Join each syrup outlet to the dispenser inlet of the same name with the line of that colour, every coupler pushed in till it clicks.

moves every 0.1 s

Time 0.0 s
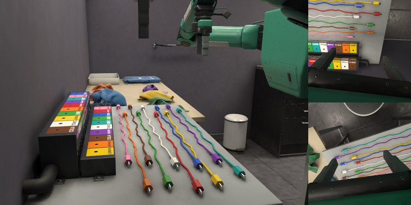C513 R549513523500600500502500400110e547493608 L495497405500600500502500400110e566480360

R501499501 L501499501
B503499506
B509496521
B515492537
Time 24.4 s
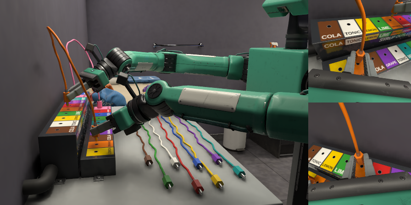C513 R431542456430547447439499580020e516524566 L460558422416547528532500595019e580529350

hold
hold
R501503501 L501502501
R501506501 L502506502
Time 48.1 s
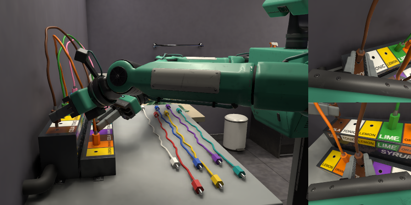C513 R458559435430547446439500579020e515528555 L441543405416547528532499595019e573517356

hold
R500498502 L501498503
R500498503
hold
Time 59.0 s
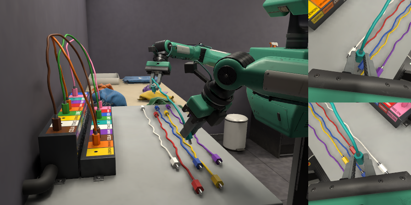C513 R499551545476578442408500538020e572521646 L519557415459578547575500566019e618520335

R462483488480518510500e502502501 L455494523516482517500e484500503
R459483483482518511500 L453495529514481516500
R458484473486518509500 L457496540510482513500
R458488461491517507500 L463497550505485510500
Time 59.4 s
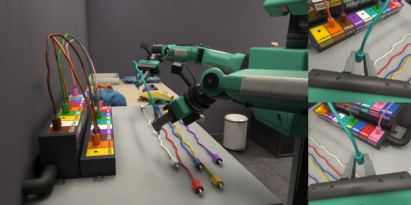C513 R480545537450558436421500561020e569520644 L500555429432558545555500583019e606519338

R462490450494515506500 L470497558503487507500
R467492443495513505500e450480459 L475497561503488506500e432505532
R469493443496512505500 L476498561503489506500e432507540
R467493447497511505500 L473498559502490506500e435509544
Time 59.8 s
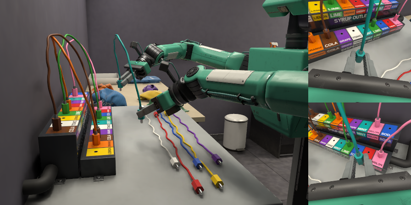C513 R464542514435550443434500575020e549513629 L488555454421551535540500591019e579520351

R462497459497508503500 L465499548502491505500e443511546
R458500471498506502500 L459500535502492504500e455508542
R458499478 L457501524
R460499482 L459502515
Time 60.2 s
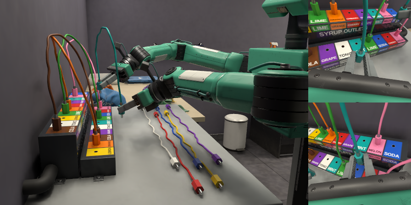C513 R445542503430548447439500580020e535512613 L470556468417547528532500595019e559523368

R460499483e480498467 L461503510500499501500
R462500483e481498466 L465505508
R468501482e483500467 L472506506
R476503482 L479505504
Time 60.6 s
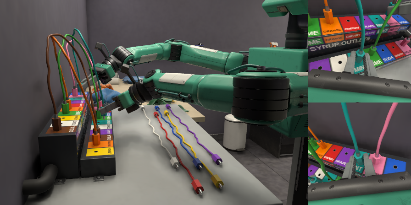C513 R429542497430547446439501580020e527512600 L456558471416547528531499595019e553524377

R484502484 L485503503
R491501488 L491502502
R497500494 L496501501
hold
